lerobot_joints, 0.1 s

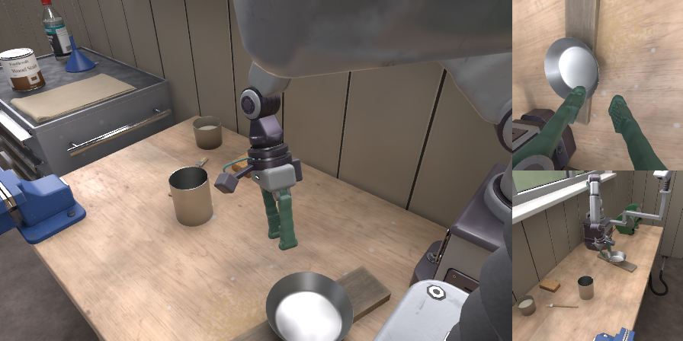R joints -23 45 113 27 40 -64, 286 192 127, -34 17 -92, 83 -41 -38, 34. Camera 16 519 558, 57 -58 -58, -73 -68 -3
{"j1.pos": -23.4, "j2.pos": 44.9, "j3.pos": 113.3, "j4.pos": 26.8, "j5.pos": 39.9, "j6.pos": -63.5, "grip.pos": 34}

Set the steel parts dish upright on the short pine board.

{"j1.pos": -22.4, "j2.pos": 42.3, "j3.pos": 111.7, "j4.pos": 24.2, "j5.pos": 44.1, "j6.pos": -61.2, "grip.pos": 34}
